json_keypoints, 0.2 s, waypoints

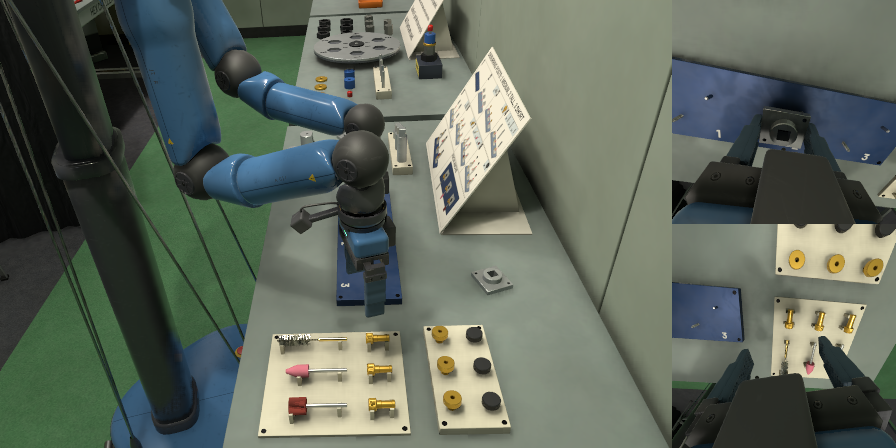R 309 -455 131, 0 0 -100, 0 -100 0, 94. L 396 -174 45, 0 0 -100, -26 -97 0, 60. Base. Camera 131 -1085 707, 18 80 -57, 97 -25 -5
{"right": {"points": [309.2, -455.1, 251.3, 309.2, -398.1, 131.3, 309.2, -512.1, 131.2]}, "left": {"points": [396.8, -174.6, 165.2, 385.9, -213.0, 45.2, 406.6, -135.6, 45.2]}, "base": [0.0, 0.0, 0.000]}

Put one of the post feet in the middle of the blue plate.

{"right": {"points": [309.2, -455.0, 251.3, 309.2, -398.0, 131.3, 309.2, -512.0, 131.3]}, "left": {"points": [396.9, -174.7, 158.9, 387.2, -208.5, 38.9, 405.5, -140.3, 38.9]}}
